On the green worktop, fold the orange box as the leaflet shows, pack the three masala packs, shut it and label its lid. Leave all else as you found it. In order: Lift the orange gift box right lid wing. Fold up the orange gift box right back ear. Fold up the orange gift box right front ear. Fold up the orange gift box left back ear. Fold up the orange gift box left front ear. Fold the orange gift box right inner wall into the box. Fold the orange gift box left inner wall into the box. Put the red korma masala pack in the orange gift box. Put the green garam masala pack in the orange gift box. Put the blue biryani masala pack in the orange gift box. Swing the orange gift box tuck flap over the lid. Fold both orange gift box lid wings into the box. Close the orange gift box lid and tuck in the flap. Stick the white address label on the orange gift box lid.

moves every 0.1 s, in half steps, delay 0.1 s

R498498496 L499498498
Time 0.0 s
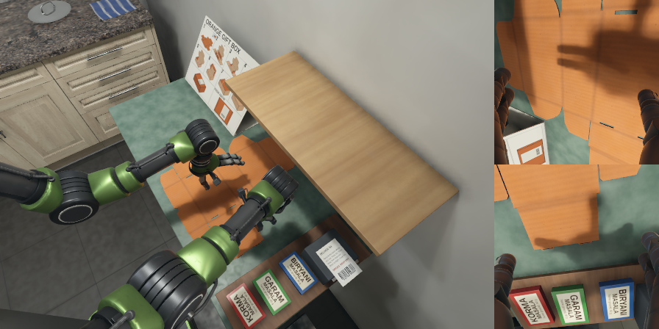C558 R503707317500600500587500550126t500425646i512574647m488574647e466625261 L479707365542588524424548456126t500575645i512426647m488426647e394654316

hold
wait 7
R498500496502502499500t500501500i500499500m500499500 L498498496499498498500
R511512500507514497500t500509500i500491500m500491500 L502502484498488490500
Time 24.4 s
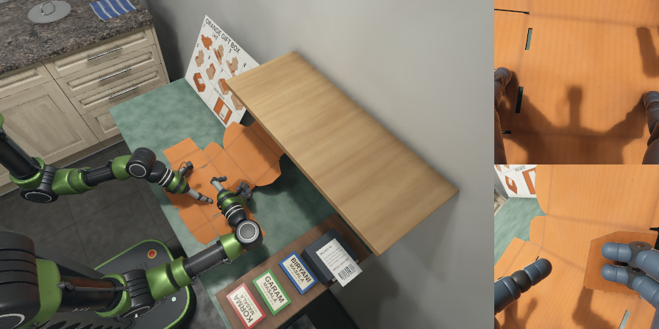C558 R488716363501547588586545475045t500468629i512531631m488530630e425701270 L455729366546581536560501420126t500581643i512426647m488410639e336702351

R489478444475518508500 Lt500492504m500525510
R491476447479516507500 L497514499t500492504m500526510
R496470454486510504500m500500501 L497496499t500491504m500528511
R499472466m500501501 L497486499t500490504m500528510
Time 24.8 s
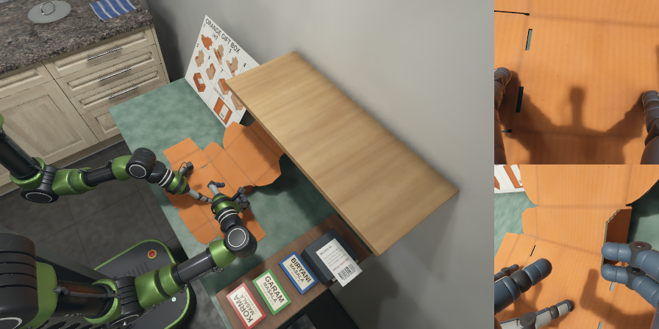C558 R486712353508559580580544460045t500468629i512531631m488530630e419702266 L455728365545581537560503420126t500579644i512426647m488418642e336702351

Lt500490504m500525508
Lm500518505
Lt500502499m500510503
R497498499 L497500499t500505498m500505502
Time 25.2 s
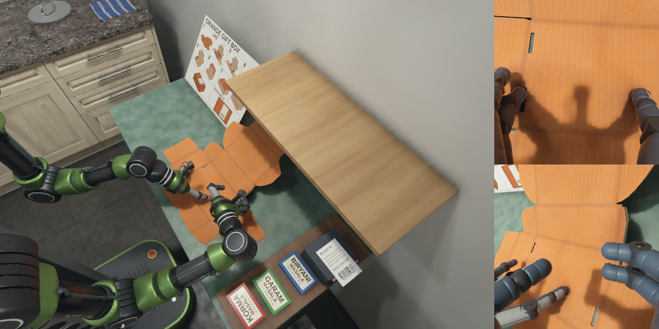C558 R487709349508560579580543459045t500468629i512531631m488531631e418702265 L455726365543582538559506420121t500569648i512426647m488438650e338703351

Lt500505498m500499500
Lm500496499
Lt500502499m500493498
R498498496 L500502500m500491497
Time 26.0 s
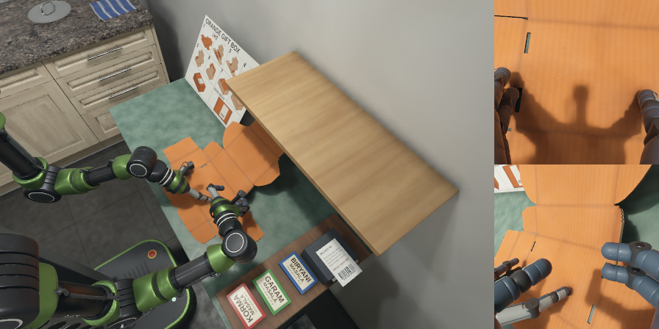C558 R486709348508560579580543459046t500468629i512531631m488531631e418702264 L455727365544582537559505419126t500575645i512426647m488429648e338702351

hold
L498500501
hold
R497492499e503492501 L498492501e502492499
R497480499e503480501 L499480498e502480499
R497464499e503464501 L499464498e502464499
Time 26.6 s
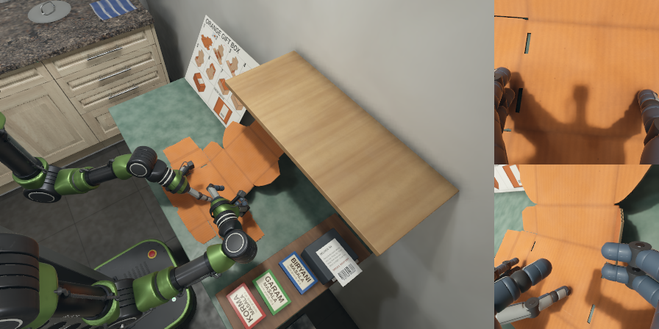C558 R486708348508560579580543459046t500468629i512531631m488531631e418702264 L455726366544582537559505419126t500575645i512426647m488426646e338702351

R497452499e503454501 L497452499e502454499
R497440499e503450501 L498440501e504450500
R497438499e505448502 L498438501e504450500
R498442501e503448501 L497442499e504450500
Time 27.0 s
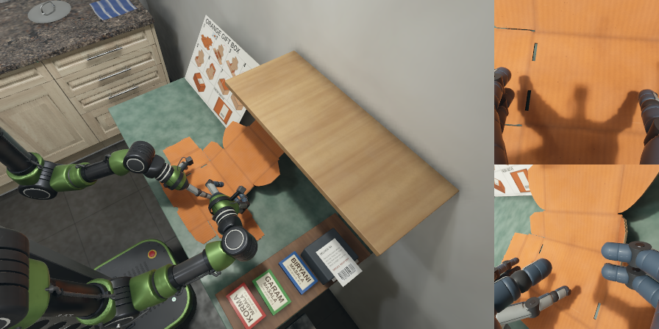C558 R486701348508560579580543459046t500468629i512531631m488531631e418695264 L455719366544582537559505419126t500575645i512426647m488426646e338695351

R498448501e503448501 L497446499e502450499
R497448499e503450501 L497448499e500450500
R497448499e503450501 L497450499e502450499
R497450499e503450501 L497450499e502450499
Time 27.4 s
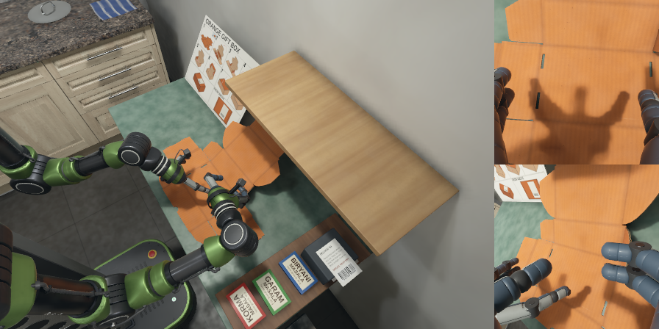C558 R486691348508560579580543459046t500468629i512531631m488531631e418686265 L455709366544582537559505419126t500575645i512426647m488426646e338686351

R497452499e503450501 L497452499e502450499
R497454499e500450500 L500454500e500450500
R497450499e502450499 L500452500e502450499
R497448499e503450501 L498448501e502450499
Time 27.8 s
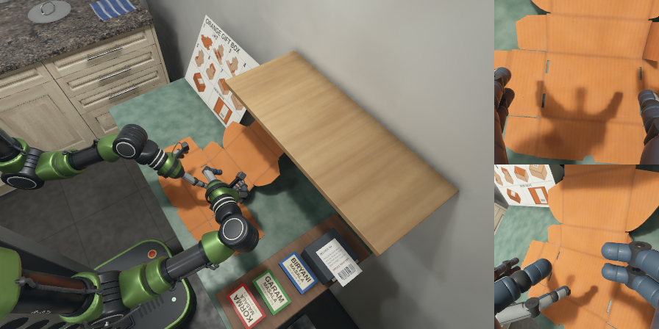C558 R486682348508560579580543459046t500468629i512531631m488531631e418677265 L455700366544582537559505419126t500575645i512426647m488426646e338677351

R500450500e503450501 L497450499e500450500
R498460501e500450500 L497458499e497450499
R497474499e500460500 L497474499e497460499
hold
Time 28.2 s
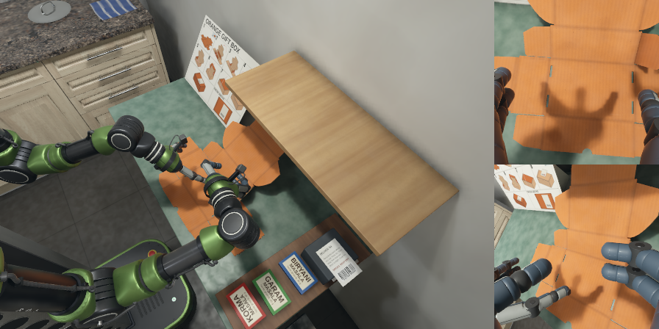C558 R487674348508560579580543459046t500468629i512531631m488531631e418668265 L456692366544582537559505419126t500575645i512426647m488426646e338669351

L497496499
hold
hold
hold
hold
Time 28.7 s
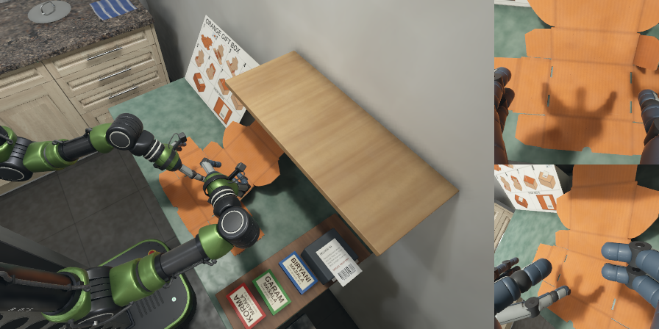C558 R486672348508560579580543459046t500468629i512531631m488531631e418666264 L456690366544582537559505419126t500575645i512426647m488426646e338666351

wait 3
R493526494491500504500 L502514506495500504500
R488556488479500507500 L508532510489498511500
R481582480472500510500 L513546514487498514500
R477592475465500510500 L513548516485498515500
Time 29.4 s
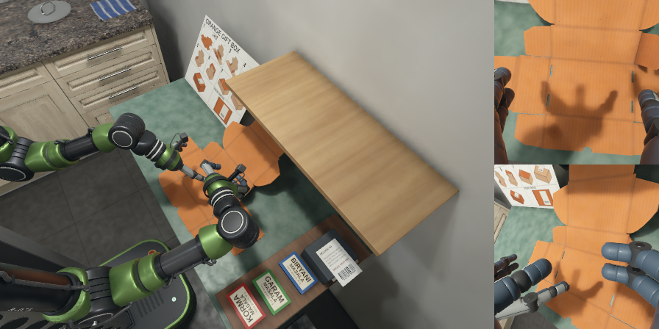C558 R486677347507564576579543457046t500468629i512531631m488531631e417666264 L456693366542584535559505419126t500575645i512426647m488426646e339666351

R474594470463500511500 L511552517485496515500
R470594465463500511500 L511554517485496517500
R468592461463500509500 L510556518484496518500
R467590458463500509500 L510556518484496518500
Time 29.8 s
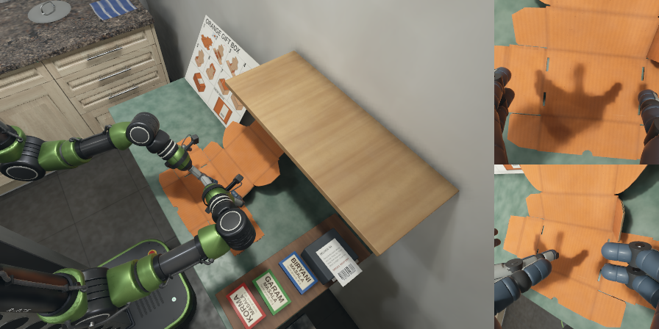C558 R482694342502579561577538448046t500468629i512531631m488531631e415666264 L458702369532590528560503420126t500575645i512426647m488426646e346666352

R466586456461500510500 L511556517484496518500
R465584452461500510500 L511554517486496519500
R463580448461498510500 L511550515486498519500
R464576446463498509500 L511546515487498516500
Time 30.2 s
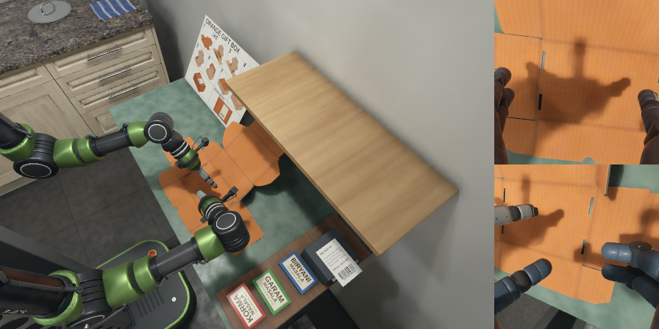C558 R476710334497591541575529440046t500468629i512531631m488531631e412666263 L460713372521596519562502421126t500575645i512426647m488426646e354666354

R464566446464498508500 L510542513487502516500
R465558448466498508500 L510538513488502514500
R470548454470498506500 L509534511488504514500
R475540461476500504500 L507530510489506511500
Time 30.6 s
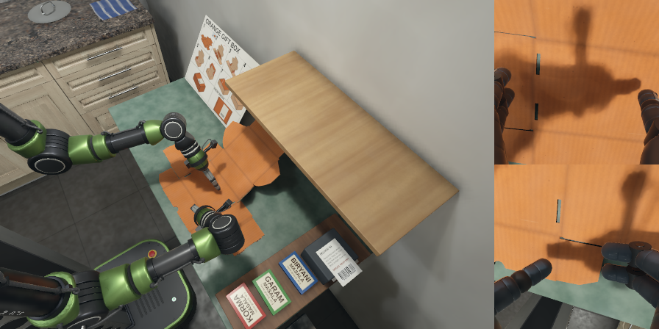C558 R470722325492597523574521436046t500468629i512531631m488531631e410666262 L462720374512598513562502421126t500575645i512426647m488426646e362665357

R484524477484500503500 L505518507492504508500
R491510489 L502508504
hold
hold
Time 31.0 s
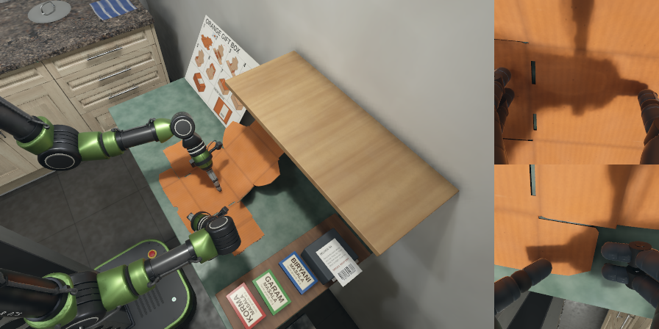C558 R466728319490599509574514434046t500468629i512531631m488531631e409666261 L464725376506600507560502420126t500575645i512426647m488426646e368663359

hold
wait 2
L497496499
hold
hold
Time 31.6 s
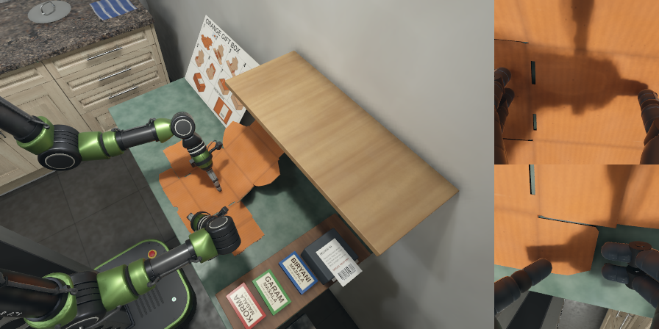C558 R466728319490599509574514434046t500468629i512531631m488531631e409666261 L464725376506600506560502420126t500575645i512426647m488426646e368663359

hold
R499506498 L497510499
R499512498 L497520499
R499518498 L497530499
R498518501 L499528498
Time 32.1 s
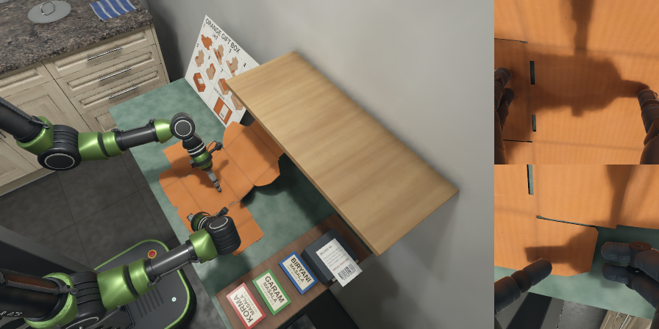C558 R466729319489599509574514434046t500468629i512531631m488531631e409666261 L463727376506600506560502420126t500575645i512426647m488426646e368663359

R495512504 L497520499
R492506508 Lm500501501
R493502509 L496518502
R493502509
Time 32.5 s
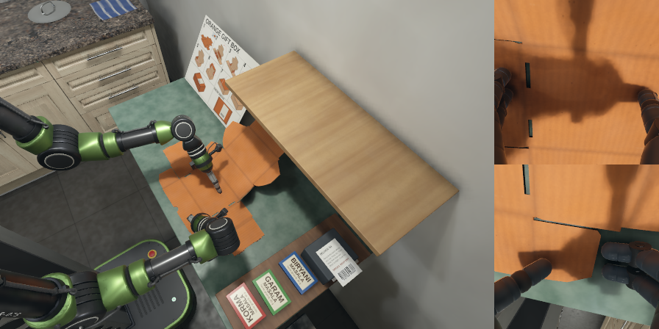C558 R466731319490599509574514434046t500468629i512531631m488531631e410666261 L464728376507600506559501420126t500575645i512426646m488425646e368663359

R492502512i500501500 Lm500502501
R491500510503500501500
R493498509513498499500i500499500 Lm500503501
R495494504523498499500 Lt500500501m500503502
